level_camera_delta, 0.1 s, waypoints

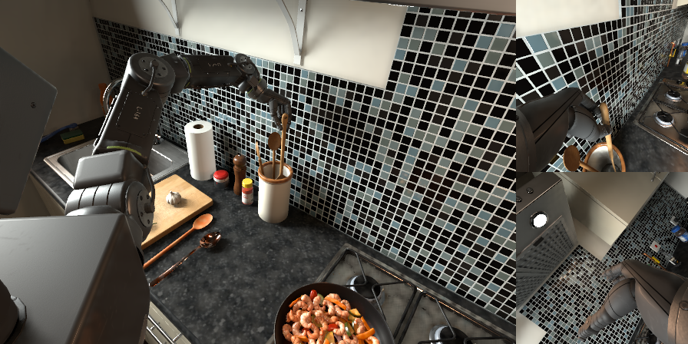R 299 280 37, 3 -15 99, 100 -4 -4, 81, tips 13 -10 103, 18 89 104, 3 90 105, -11 90 102, -24 88 86. L 81 404 791, 21 87 -45, -93 3 -37, 1, tips 12 -31 105, 14 -51 107, 6 -37 55, -8 -35 50, -18 -34 46. Camera 785, 1 59 81, 100 -2 0

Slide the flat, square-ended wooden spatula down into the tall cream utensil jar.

R501500500500500500500 L500582500497500502499t501488496i501511497m500500498r500500500l500499499
